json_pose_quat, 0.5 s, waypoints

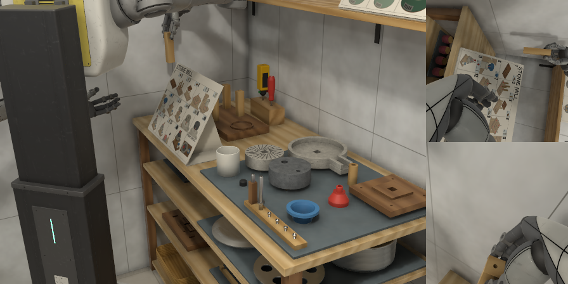R 729 -7 1163, -23 18 -96, 64 77 -1, 23, tips 15 29 134, 26 67 136, 7 68 135, -11 46 60. L 295 63 1035, 20 -85 49, -84 11 53, 104, tips 9 10 133, 25 -112 135, 6 -113 135, -11 -113 131. Base. Camera -1188 -829 1520, 88 30 -37, 31 -95 -3
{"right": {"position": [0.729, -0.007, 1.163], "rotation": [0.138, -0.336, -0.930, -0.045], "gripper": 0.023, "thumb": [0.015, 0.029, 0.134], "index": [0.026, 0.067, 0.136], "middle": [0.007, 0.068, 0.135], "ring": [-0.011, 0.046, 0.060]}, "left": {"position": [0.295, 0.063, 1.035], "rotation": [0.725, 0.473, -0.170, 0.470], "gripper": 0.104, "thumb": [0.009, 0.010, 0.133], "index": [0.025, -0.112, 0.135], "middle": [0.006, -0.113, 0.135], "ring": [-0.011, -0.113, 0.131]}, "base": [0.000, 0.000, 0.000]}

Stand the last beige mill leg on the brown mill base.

{"right": {"position": [0.758, -0.096, 1.021], "rotation": [0.129, -0.382, -0.913, -0.055], "gripper": 0.008, "thumb": [0.013, 0.051, 0.127], "index": [0.024, 0.056, 0.132], "middle": [0.006, 0.058, 0.131]}}
